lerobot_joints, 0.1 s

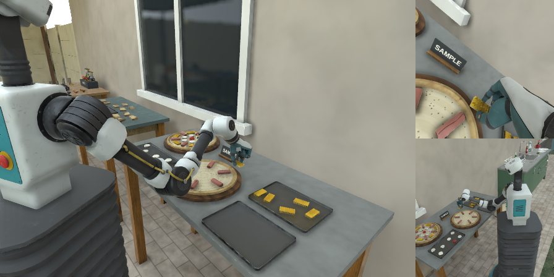R joints 33 22 82 3 -81 25, 577 -433 83, 0 0 -100, 86 -52 0, 12, tips 15 27 124, 15 64 125, 6 44 69, -10 40 61, -21 40 55. Torso joints 396. Base. Camera -414 -672 585, 87 34 -36, 37 -93 0
{"j1.pos": 32.9, "j2.pos": 21.6, "j3.pos": 82.0, "j4.pos": 3.5, "j5.pos": -81.1, "j6.pos": 25.4, "grip.pos": 13, "thumb_x.pos": 15.3, "thumb_y.pos": 26.7, "thumb_z.pos": 124.4, "index_x.pos": 15.1, "index_y.pos": 63.6, "index_z.pos": 125.4, "middle_x.pos": 6.2, "middle_y.pos": 43.9, "middle_z.pos": 68.8, "ring_x.pos": -9.7, "ring_y.pos": 40.2, "ring_z.pos": 61.2, "little_x.pos": -21.2, "little_y.pos": 40.0, "little_z.pos": 55.3, "t1.pos": 395.7, "forward.pos": 0.0, "left.pos": 0.0, "turn_left.pos": 0.0}

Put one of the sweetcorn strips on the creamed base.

{"j1.pos": 33.3, "j2.pos": 13.8, "j3.pos": 83.1, "j4.pos": -3.8, "j5.pos": -82.4, "j6.pos": 25.4, "grip.pos": 0, "thumb_x.pos": 15.9, "thumb_y.pos": 31.4, "thumb_z.pos": 123.5, "index_x.pos": 15.7, "index_y.pos": 59.1, "index_z.pos": 124.2, "middle_x.pos": 6.1, "middle_y.pos": 43.8, "middle_z.pos": 68.9, "ring_x.pos": -9.8, "ring_y.pos": 40.2, "ring_z.pos": 61.7, "little_x.pos": -20.9, "little_y.pos": 40.1, "little_z.pos": 55.1, "t1.pos": 395.7, "forward.pos": 0.0, "left.pos": 0.2, "turn_left.pos": 0.0}
